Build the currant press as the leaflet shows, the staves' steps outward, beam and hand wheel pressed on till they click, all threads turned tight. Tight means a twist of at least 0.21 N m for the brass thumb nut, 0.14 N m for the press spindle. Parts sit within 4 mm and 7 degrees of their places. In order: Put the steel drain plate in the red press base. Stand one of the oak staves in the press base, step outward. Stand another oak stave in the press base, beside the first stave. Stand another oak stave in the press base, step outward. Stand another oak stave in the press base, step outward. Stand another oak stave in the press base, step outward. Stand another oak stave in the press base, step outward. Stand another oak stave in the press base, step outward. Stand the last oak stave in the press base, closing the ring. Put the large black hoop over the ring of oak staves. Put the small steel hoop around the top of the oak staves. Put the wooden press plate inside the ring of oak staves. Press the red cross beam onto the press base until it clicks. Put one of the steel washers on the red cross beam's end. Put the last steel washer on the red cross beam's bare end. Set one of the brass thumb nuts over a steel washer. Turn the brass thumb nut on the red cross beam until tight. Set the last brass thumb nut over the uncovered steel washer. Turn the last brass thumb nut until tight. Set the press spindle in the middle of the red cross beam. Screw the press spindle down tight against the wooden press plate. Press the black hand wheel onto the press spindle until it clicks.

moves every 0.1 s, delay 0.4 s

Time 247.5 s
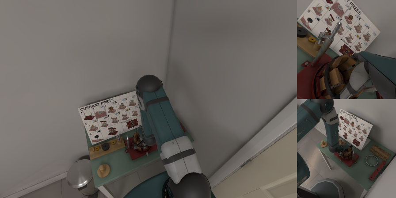C546 R487729372498600503467497594096t516479617i521618616m504619617e499589349

Ri500501500
Rt500498499
hold
hold
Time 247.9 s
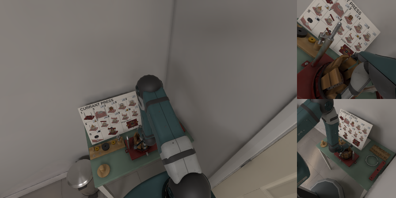C546 R486729372498600503467497594096t515474615i521621614m504622615e499589349

hold
hold
hold
hold
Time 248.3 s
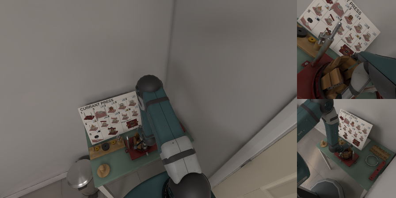C546 R486729372498600503467497594096t515472614i521622614m504622615e499589349

hold
hold
hold
hold
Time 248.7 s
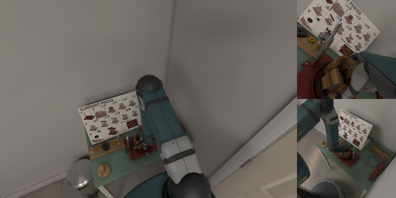C546 R486729372498600503467497594096t515471614i521622614m504622615e499589349

hold
hold
hold
hold
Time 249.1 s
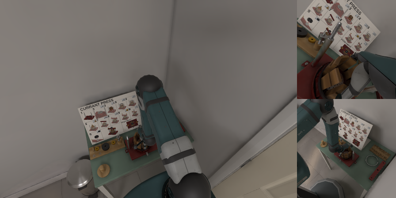C546 R486729372498600503467497594096t515471614i521622614m504622615e499589349

hold
hold
hold
hold
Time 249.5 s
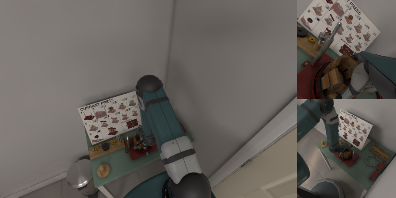C546 R486729372498600503467497594096t515471614i521622614m504622615e499589349

hold
hold
hold
hold
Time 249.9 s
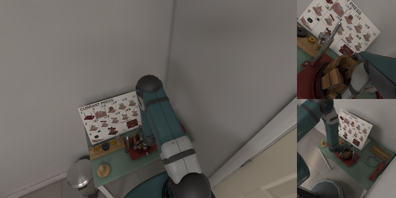C546 R486729372498600503467497594096t515471614i521622614m504622615e499589349

hold
hold
hold
hold
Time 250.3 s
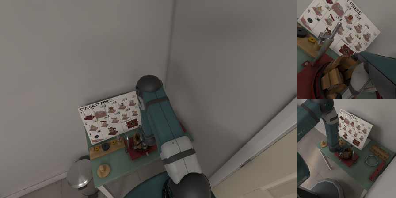C546 R486729372498600503467497594096t515471614i521622614m504622615e499589349

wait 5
R500485500
R501470502
R504464513500502500500
R508467526500504500500
R512481540499506500500
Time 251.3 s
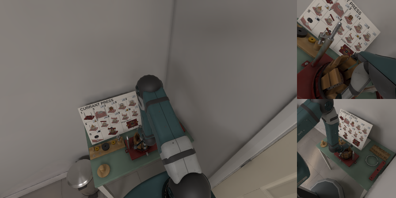C546 R487728372498600503467497594096t515471614i521622614m504622615e499589349

R515496549499507500500
R517506552500507500500
R518510552500506500500
R519511551500506500500
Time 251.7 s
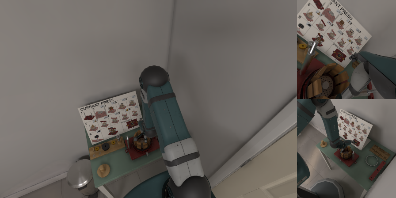C546 R488714380498600503471496596096t515471614i521622614m504622615e503576345

R521512551501506500500
R524514549501506500500
R529516545500506499500
R535518536500507499500
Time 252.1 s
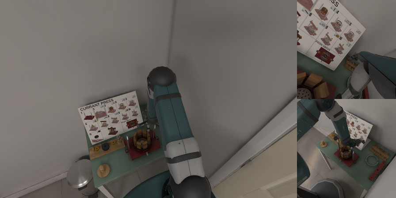C546 R495717401499600502480498598096t515471614i521622614m504622615e510579348

R542521526501508500500
R546523514501508500500
R546524505501508499500
R537524500500506499500
